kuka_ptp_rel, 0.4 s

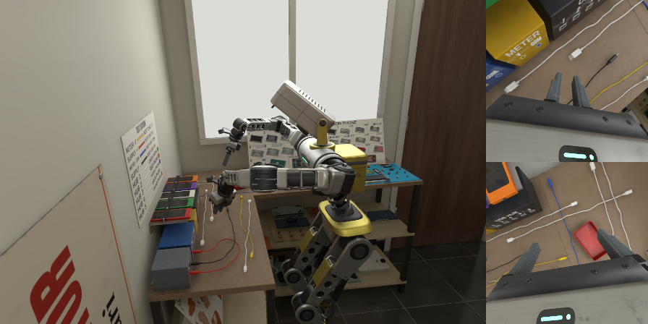R joints 125 79 -111 116 -96 81 -135, 443 -371 206, 43 -6 -90, -15 -99 0, 110. L joints 103 18 -114 95 88 -44 29, 499 -31 90, 30 -37 -88, -77 -63 0, 21. Torso joints 374. Base. Camera 448 1152 740, -6 -94 -34, -99 8 -6

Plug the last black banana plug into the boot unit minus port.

R: PTP_REL {A1 0.05, A2 -0.02, A3 0.04, A4 -0.04, A5 0.06, A6 0.07, A7 -0.03}
L: PTP_REL {A1 -3.51, A2 -9.02, A3 4.50, A4 -8.88, A5 9.64, A6 -1.20, A7 -20.02}
